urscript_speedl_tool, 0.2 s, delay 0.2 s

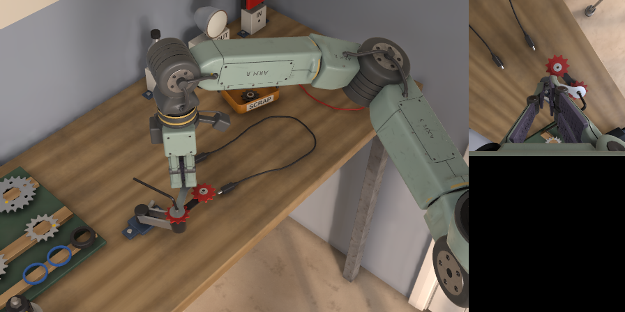R -93 838 748, 0 100 0, 11 0 -99, 7. Camera 940, 0 72 69, 100 0 0

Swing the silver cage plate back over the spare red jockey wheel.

speedl(in_tool([0.032, 0.015, 0.000, 0.00, 0.00, 0.00]), a=5)
rq_move(255)
